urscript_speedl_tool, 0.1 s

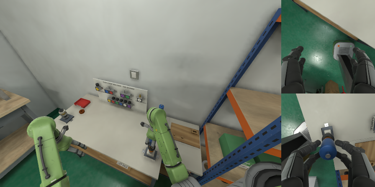R 79 646 317, 0 100 0, 51 0 86, 36, tips 19 -26 147, 18 26 147, -18 26 147, -18 -26 146. L -394 609 231, 0 100 0, 99 0 12, 126, tips 18 74 147, 18 -74 147, -18 -74 147, -18 74 147. Base. Camera 860, 0 62 78, 100 0 0

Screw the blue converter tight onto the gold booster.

speedl(in_tool([0.000, 0.000, 0.000, 0.00, 0.00, 0.00]), a=5) # right
rq_move(172) # right
set_thumb([0.000, 0.000, 0.000]) # right
set_index([0.000, 0.000, 0.000]) # right
set_middle([0.000, -0.016, 0.000]) # right
set_ring([0.000, 0.013, 0.000]) # right
speedl(in_tool([0.000, 0.000, 0.000, 0.00, 0.00, 0.00]), a=5) # left
rq_move(0) # left
set_thumb([0.000, 0.000, 0.000]) # left
set_index([0.000, 0.000, 0.000]) # left
set_middle([0.000, 0.000, 0.000]) # left
set_ring([0.000, 0.000, 0.000]) # left
set_base([0.000, 0.000, 0.00])
